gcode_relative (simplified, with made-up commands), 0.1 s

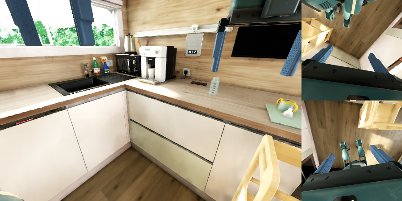R 411 -69 306, 0 0 -100, 0 -100 0, 110. L 259 239 356, 0 0 -100, 0 100 0, 110. Base. Head 20 24. Camera 116 32 343, 86 31 -41, 34 -94 0

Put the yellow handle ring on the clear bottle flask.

M100 (base) 13.5 17.1 -0.8
